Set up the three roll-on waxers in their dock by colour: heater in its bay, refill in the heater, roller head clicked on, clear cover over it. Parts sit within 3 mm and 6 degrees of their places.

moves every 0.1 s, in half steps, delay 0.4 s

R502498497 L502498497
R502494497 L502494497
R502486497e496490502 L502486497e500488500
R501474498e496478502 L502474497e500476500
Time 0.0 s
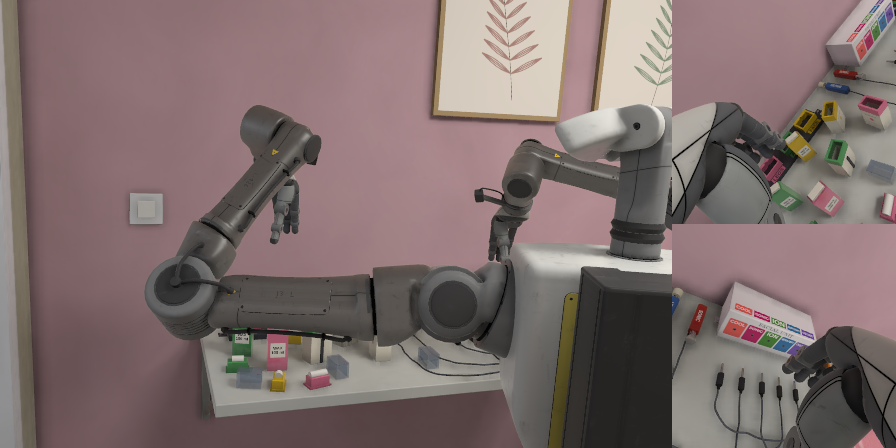C510 R596576585500600500513500599103t509490633i525612635m507613635r489613631e677534537 L475557545500600500487500401104t509510633i525388635m506387635r489387631e446568462

R502464497e496466502 L502464497e500464500
R502456497e497458501 L502454497e500456500
R502446497e496450499 L502444497e499446502
R502442497e496452499 L502442497e499446504
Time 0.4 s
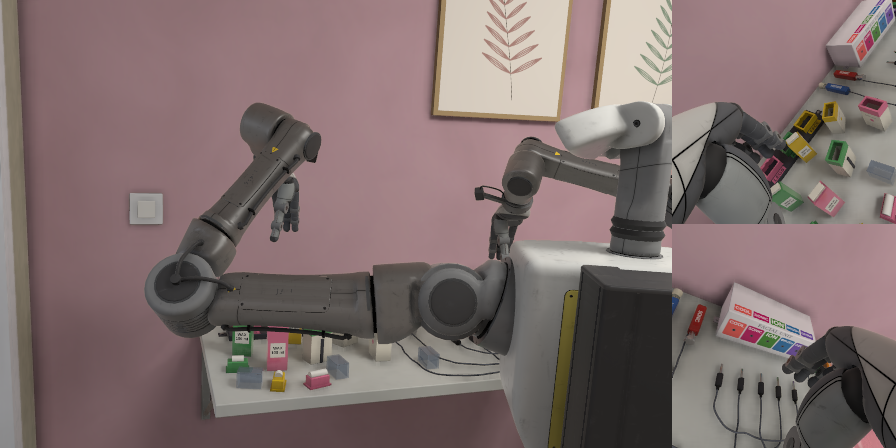C510 R596574585500600500513500599103t509490633i525612635m507613635r489613631e677533537 L475555545500600500487500401104t509510633i525388635m506387635r489387631e446567462

R502448497e494456501 L502448497e501452503
R501450498e494456501 L502450497e499452502
R501456498e496460502 L502456497e500456500
R502456497e496460502 L502456497e500456500
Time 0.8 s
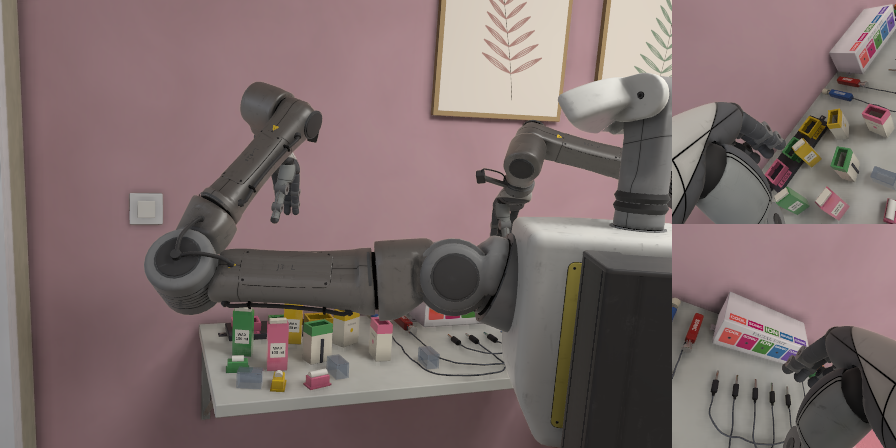C510 R596564584500600500513500599103t509490633i525612635m507613635r489613631e677524537 L475545545500600500487500401104t509510633i525388635m506387635r489387631e446558462

R502452497e497456501 L502450497e499452502
R502454497e497456501 L502452497e499454502
R502456497e497458501 L502454497e500456500
R502456497e496460502 L504456498e500456500
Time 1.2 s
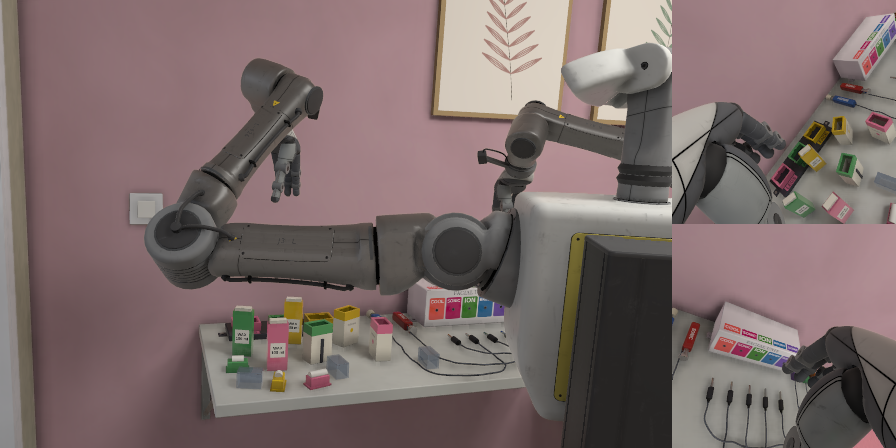C510 R596554585500600500513500599103t509490633i525612635m507613635r489613631e677514537 L475535545500600500487500401104t509510633i525388635m506387635r489387631e446548463

R502452497e496458502 L504454498e500454500
R502452497e496456502 L502452497e500454500
R502452497e497454501 L502450497e500452500
R502454497e497456501 L502452497e500454500
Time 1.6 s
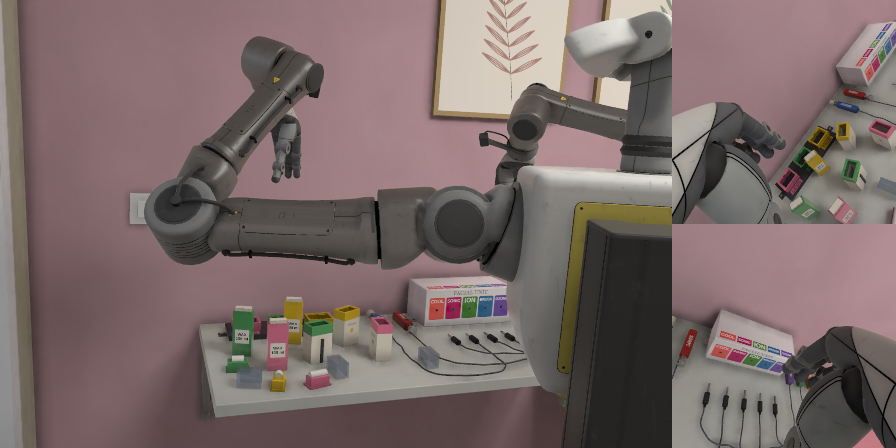C510 R596545585500600500513500599103t509490633i525612635m507613635r489613631e677505537 L475526545500600500487500401104t509510633i525388635m506387635r489387631e446538463

R502454497e496458502 L502454497e500456500
R502458497e496460502 L502458497e500458500
R502468497e496466502 L502468497e499466497
R502480497e496480502 L502480497e499478497
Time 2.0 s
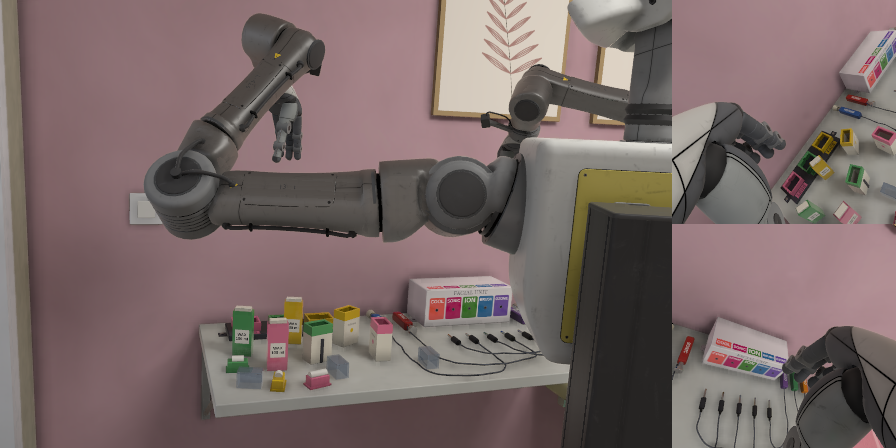C510 R596535585500600500513500599103t509490633i525612635m507613635r489613631e677496537 L475516545500600500487500401104t509510633i525388635m506387635r489387631e446529463

hold
hold
hold
hold
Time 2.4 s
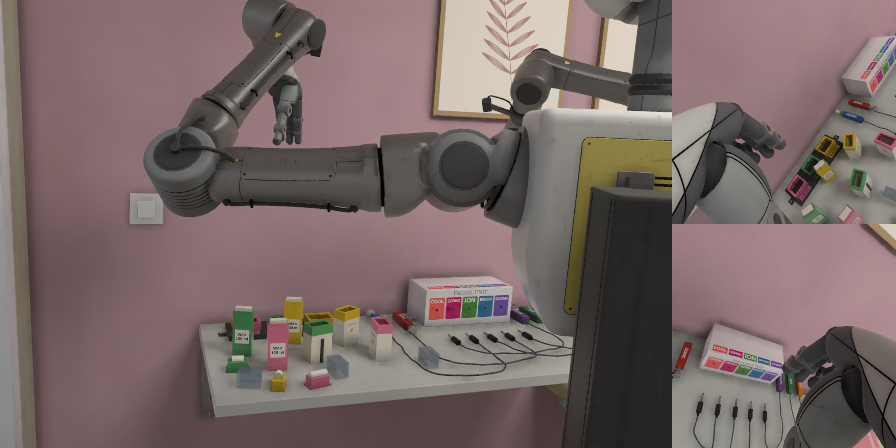C510 R596528584500600500513500599103t509490633i525612635m507613635r489613631e677487537 L475509545500600500487500401104t509510633i525388635m506387635r489387631e446520462

hold
L503496495
Lr500504501
Lr499525499
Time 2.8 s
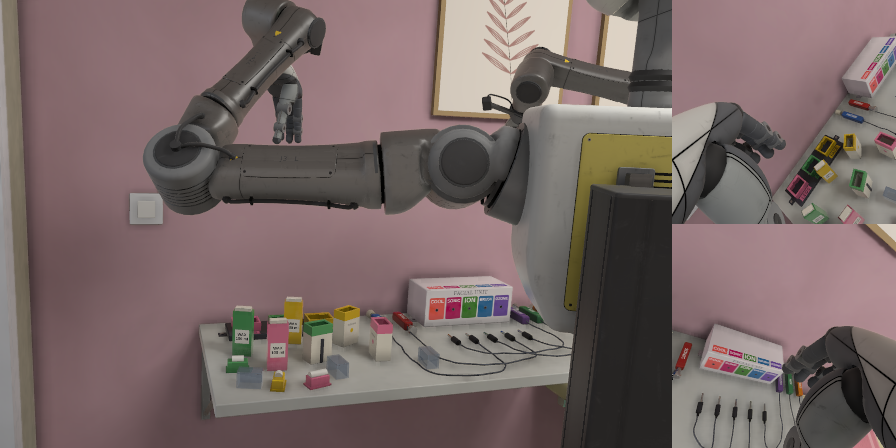C510 R596528585500600500513500599103t509490633i525612635m507613635r489613631e677486537 L475509545500600500487500401104t509510633i525388635m506387635r489387631e446520462

Li501500500r499561478
Lr501561450
Lr502534446
Lr502508466
hold
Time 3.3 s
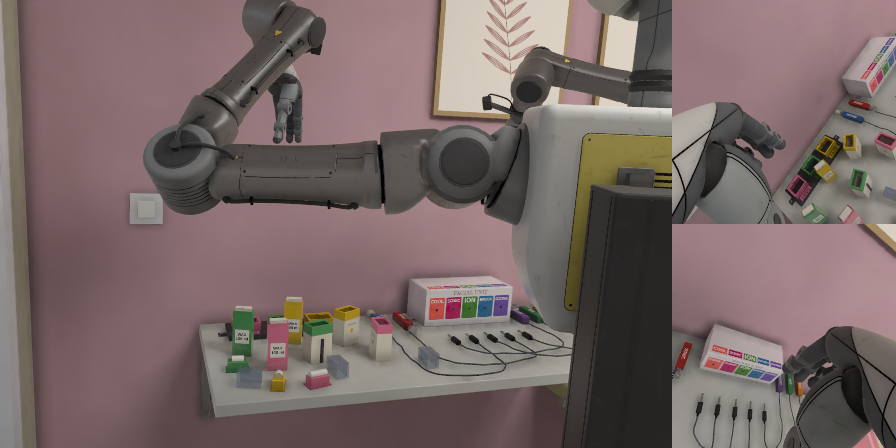C510 R596527585500600500513500599103t509490633i525612635m507613635r489613631e677486537 L475509545500600500487500401104t509510633i525388635m506387635r488407631e446519462

Lr500500496
hold
L504500501500502500500
L510504507500506500500
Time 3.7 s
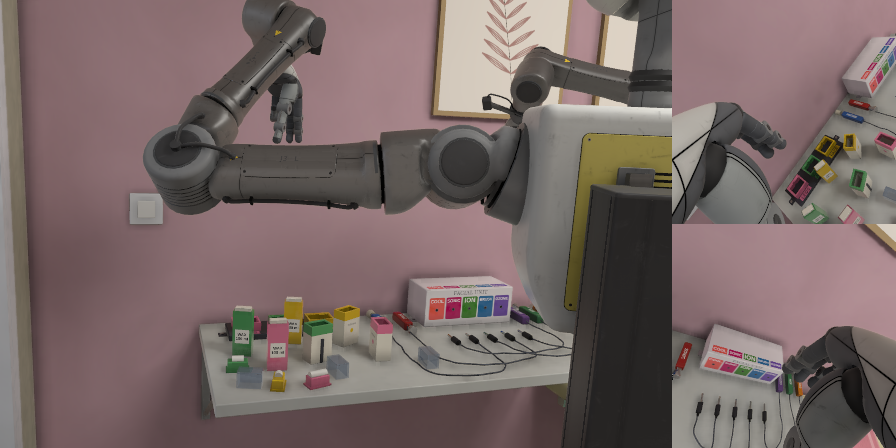C510 R596527585500600500513500599103t509490633i525612635m507613635r489613631e677486537 L475509545500600500487500401104t509510633i526388635m506387635r489457574e446519462

L516510513498510499500
L523518520497514498500e502500518
L529526529497520498500e504500527
L536532536497524498500e505500532
L541538539495526497500e506498535
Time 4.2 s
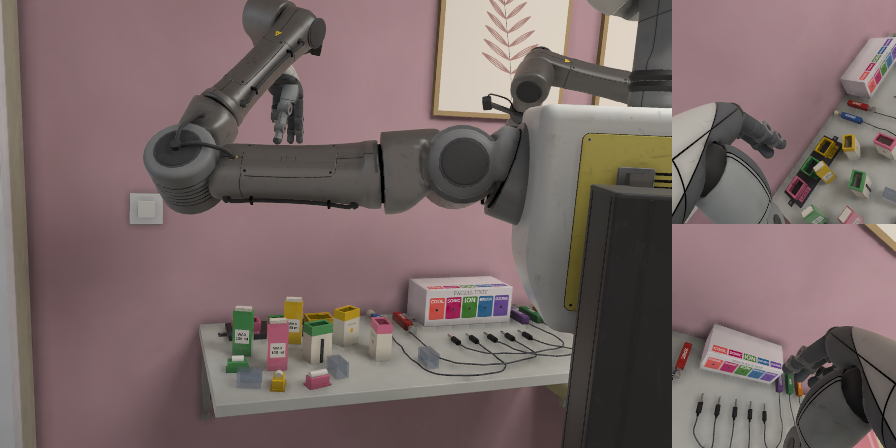C510 R596527584500600500513500599103t509490633i525612635m507613635r489613631e677486537 L476509546500600500486500401104t509510633i526388635m506387635r489456571e446519463

L546544543496530495500e505496532
L551550546496532495500e506496535
L554554545497534493500e508496542
L556558546497534493500
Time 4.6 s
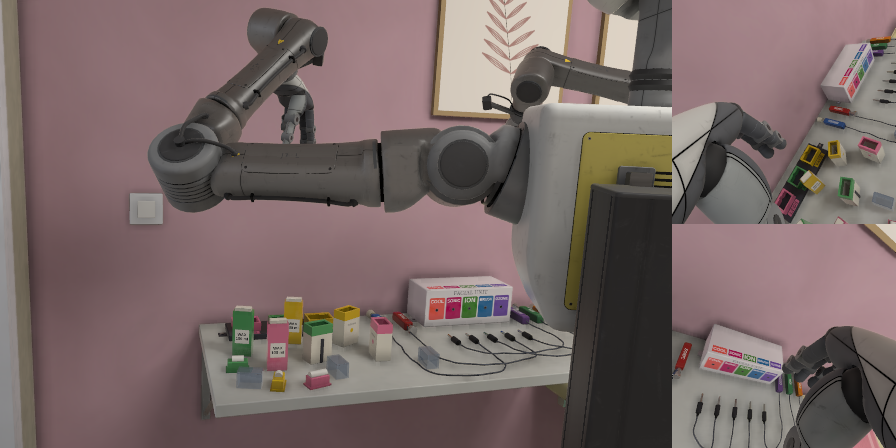C510 R596527585500600500513500599103t509490633i525612635m507613635r489613631e677486537 L481515552501600496472497404104t509510633i526388635m506387635r489456571e447519467

L556562546498532492500
L552566544498530492500e510492540
L549568542500530493500e511484541
L542570538502528494500e511482538
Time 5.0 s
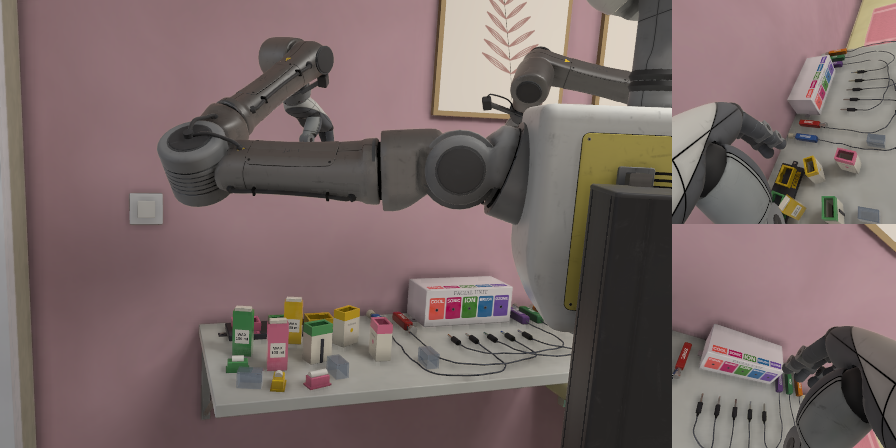C510 R596528585500600500513500599103t509490633i525612635m507613635r489613631e677486537 L491525562503600491451494413104t509510633i526388635m506387635r489456571e448518475

L534572535503524492500e510486535
Re497502501 L527574532504520493500e511484534
Re497502501 L519570529506516494500e511482531
Re494504501 L507570526507512497500e510482528
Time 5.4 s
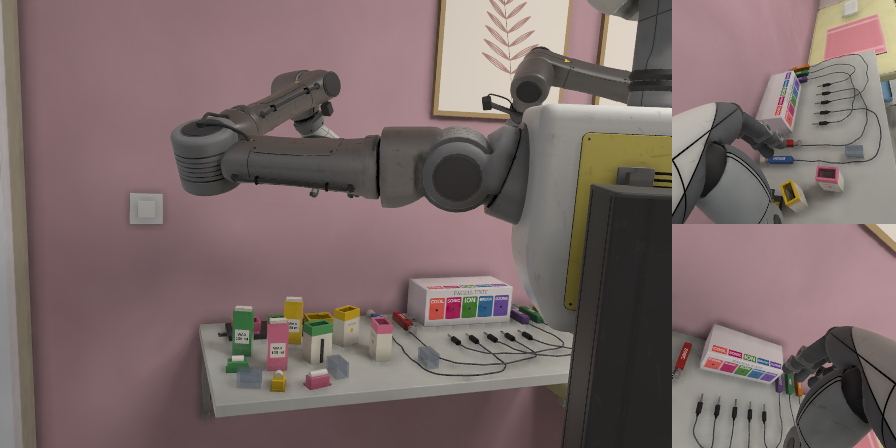C510 R596527585500600500513500599103t509490633i525612635m507613635r489613631e677486537 L501539572506599488432495427104t509510633i526388635m506387635r489456571e450515483

L497566522506510499500e511478527
L488564518507508500500e511480524
L480560516509506501500e508486517
L474554514509502504500e507486514
